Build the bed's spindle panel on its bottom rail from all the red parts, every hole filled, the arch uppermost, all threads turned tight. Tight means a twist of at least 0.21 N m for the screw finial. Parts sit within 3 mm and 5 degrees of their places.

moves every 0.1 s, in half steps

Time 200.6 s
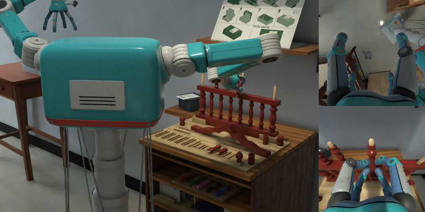C517 R588618726561537570534567434019t500486621i517500621m500519622r485500622e596565639 L384557753500600500599500487126t500573623i573500623m500427623r427500623e335537710

R499474543528500475500
R497480538527500477500
R493486532526500478500
R493492523520500482500
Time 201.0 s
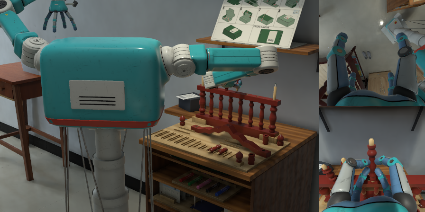C517 R588614734566514574545572446019t500486621i517500621m500519622r485500622e596577645 L384557753500600500599500487126t500573623i573500623m500427623r427500623e335537710

R496496516514500488500
R497496507508500492500
hold
hold
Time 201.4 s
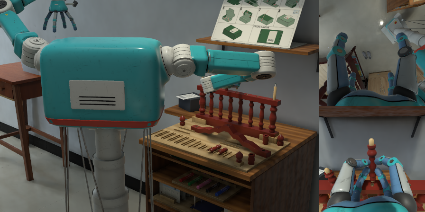C517 R587613737567502574550572453019t500486621i517500621m500519622r485500622e595582648 L384557753500600500599500487126t500573623i573500623m500427623r427500623e335537710

hold
R501500498
R499504497504500500500
R499508497
R499510497504500500500
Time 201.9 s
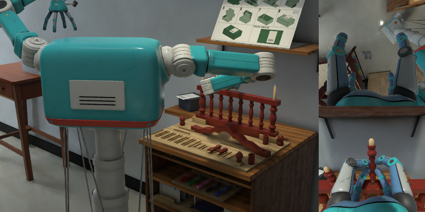C517 R587615737567501574551573454019t500486621i517500621m500519622r485500622e595583648 L384557754500600500599500487126t500573623i573500623m500427623r427500623e335537710

R499510497507500499500
R499510497
R499508497
R499508497
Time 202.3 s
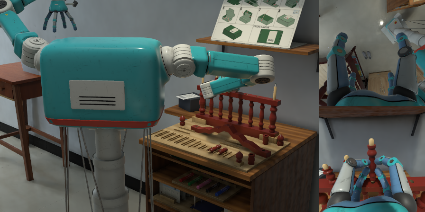C517 R587617737567498574551574456019t500486621i517500621m500519622r485500622e594586648 L384557754500600500599500487126t500573623i573500623m500427623r427500623e335537710

R499508497
R501508498
R501508498
R501510498
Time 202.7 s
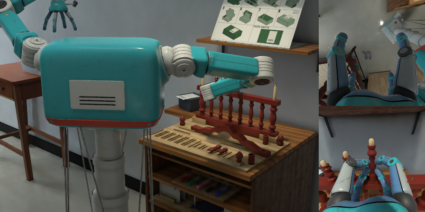C517 R587620737567498574551574456019t500486621i517500621m500519622r485500622e594587648 L384557754500600500599500487126t500573623i573500623m500427623r427500623e335537710

R499506497
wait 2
R500500500
hold
Rt500506497i490500495m500488494r512500494
Rt500507497i488500494m500486493r514500493
Rt500505497i490500495m500488494r512500494
Rt500498500i497500499m500496498r502500498
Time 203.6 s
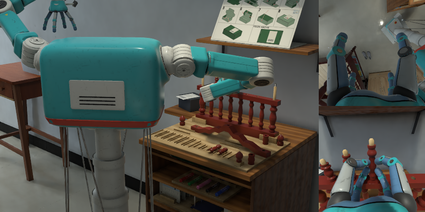C517 R587620737567498574551574456019t500486621i517500621m500519622r485500622e594588649 L384557753500600500599500487126t500573623i573500623m500427623r427500623e335537710

Rt500490502i506500501m500505501r492500501
Rt500487503i510500502m500508502r488500502
Rt500488502i511500502m500510502r487500502
Rt500494501i507500501m500506501r492500501
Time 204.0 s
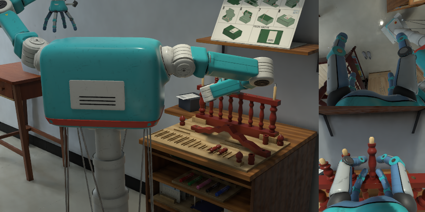C517 R587621737567498574551574456036t500475623i524500623m500524623r476500623e594588649 L384557754500600500599500487126t500573623i573500623m500427623r427500623e335537710

Rr497500500
hold
hold
hold
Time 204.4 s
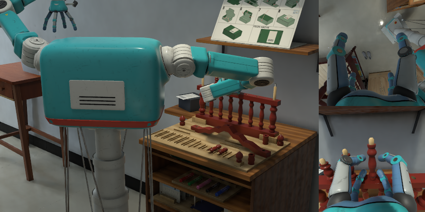C517 R587620737567498574551574456041t500473623i527500623m500527623r473500623e594588649 L384557754500600500599500487126t500573623i573500623m500427623r427500623e335537710

R486494481t500503500i498500500m500497500r502500500
R473494465499500502500t500503499i497500499m500496499r503500499
R469504455492500510500t500508497i490500497m500489496r510500497
R472514454482500516500t500502499i498500499m500498499r502500499
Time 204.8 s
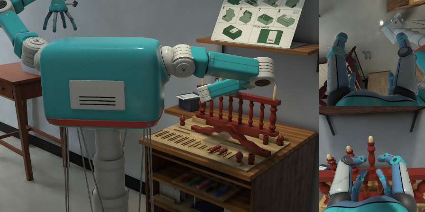C517 R583620732567500574550574455036t500475623i526500623m500524623r475500623e594587647 L384557754500600500599500487126t500573623i573500623m500427623r427500623e335537710

R482524460476500520500t500506498i493500498m500492497r507500498
R492528468473500523500t500498502i502500502m500504502r497500502
R496530474470500524500t500502500i497500500m500497500r503500500
R496530472470500524500t500497502i503500502m500505502r496500502
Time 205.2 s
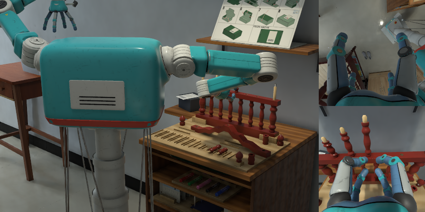C517 R579628724564528572537571440029t500478623i522500622m500520622r479500622e596582643 L384557753500600500599500487126t500573623i573500623m500427623r427500623e335537710

R493532471472500525500r498500501
R492532468472498525500r497500501
R489532465472498525500
R486534462470500524500
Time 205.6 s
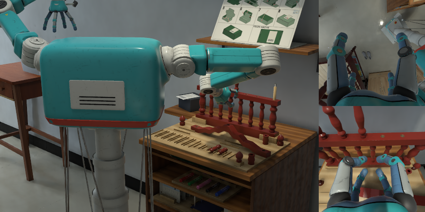C517 R577636717555553564525563426033t500477623i523500623m500523623r477500623e596575640 L384557753500600500599500487126t500573623i573500623m500427623r427500623e335537710

R483536458470500524500
R482536456472500525500
R479538452472500525500
R477538451470498524500
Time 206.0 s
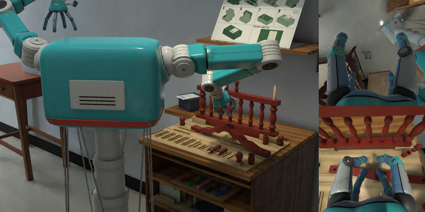C517 R573645708543575550515549414033t500477623i523500623m500523623r476500623e596570638 L384557753500600500599500487126t500573623i573500623m500427623r427500623e335537710

R476538449470498524500
R476536449472500525500
R472534447472500525500
R471534445470500524500
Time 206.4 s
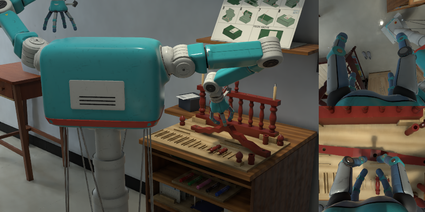C517 R568653698529589535509534406033t500477623i523500623m500523623r476500623e596567636 L384557753500600500599500487126t500573623i573500623m500427623r427500623e335537710

R470534442470500524500
R468534441472498525500
R470532442473498523500
R473530445476500522500
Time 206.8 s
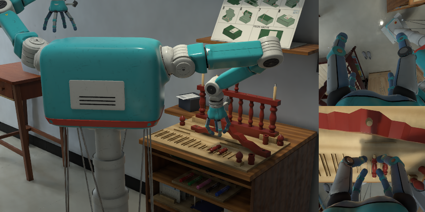C517 R560662683510599512505512401033t500477623i523500623m500523623r476500623e596567635 L384557753500600500599500487126t500573623i573500623m500427623r427500623e335537710

R476524458480500518500
R483516469486500514500
R492506484
R498500495497500501500
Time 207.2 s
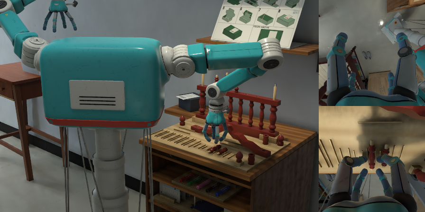C517 R556667676500600502505502400033t500477623i523500623m500523623r476500623e596568635 L384557754500600500599500487126t500573623i573500623m500427623r427500623e335537710

hold
hold
R502514501
R502528501502498501500
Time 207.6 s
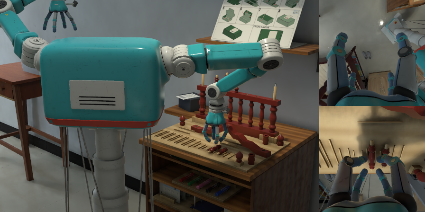C517 R556668676500600501505501400033t500477623i523500623m500523623r476500623e596570635 L384557753500600500599500487126t500573623i573500623m500427623r427500623e335537710

R500534500
R500530500
R500526500
R501520498
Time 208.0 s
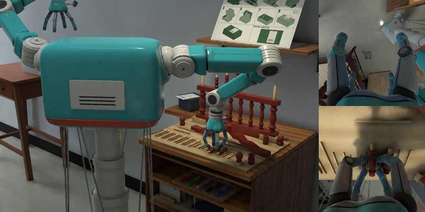C517 R556675677499600502506502400033t500477623i523500623m500523623r476500623e596576636 L384557753500600500599500487126t500573623i573500623m500427623r427500623e335537710

R501510498
hold
R499502497t500499500
hold
Rt500504500m500497500r503500500
Rm500496500r504500500
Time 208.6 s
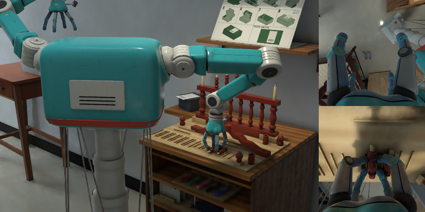C517 R556676677500600502505502400032t500478623i524500623m500524623r477500623e596577636 L384557753500600500599500487126t500573623i573500623m500427623r427500623e335537710

Rt500505500m500501500
Rt500505500r504500500
Rt500505500r504500501
R499502497498500499500t500505500r504500500
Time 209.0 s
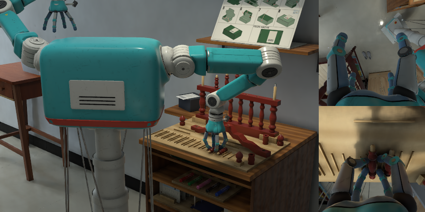C517 R556676677500600502506502400029t500482623i524500623m500524623r481500623e596577636 L384557753500600500599500487126t500573623i573500623m500427623r427500623e335537710

Rt500505500r505500500
R502502496t500505500r505500500
Rt500500499r503500500
Rt500505497i491500497m500492498r507500497
Rt500510494i484500493m500485494r514500492
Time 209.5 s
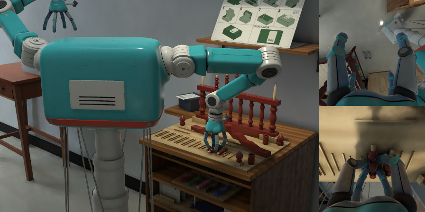C517 R555676677500600502506502400023t500486623i522500623m500522622r485500623e596577636 L384557753500600500599500487126t500573623i573500623m500427623r427500623e335537710

Rt500514493i479500491m500480491r519500489
Ri485500493m500484492
R503496497r517500490
R503492497t500511494i488500495m500487494r515500491
